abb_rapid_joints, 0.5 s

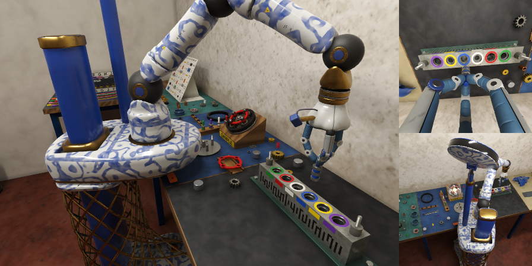R joints 10 40 -27 84 20 62 -116, 521 -246 196, -1 1 -100, 27 96 1, 5, tips 0 -9 146, 9 5 146, -9 5 146. Torso joints 578. Base. Camera 219 -753 509, 1 91 -41, 100 -2 -4
MoveAbsJ [10.1,39.7,-27.3,84.4,19.7,61.7,-116.2], vmax, fine, tool0;
g_MoveTo 4.5;
Set_thumb [0.0,-9.3,146.1];
Set_index [9.3,5.2,145.9];
Set_middle [-9.5,5.5,146.1];
Set_torso [577.9];
Set_base [0.0,0.0,0.0];

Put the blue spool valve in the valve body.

MoveAbsJ [11.0,41.1,-27.2,86.3,20.5,58.2,-122.6], vmax, fine, tool0;
g_MoveTo 0.0;
Set_thumb [0.0,-0.2,141.3];
Set_index [-3.8,-1.7,137.9];
Set_middle [3.7,-2.3,137.9];
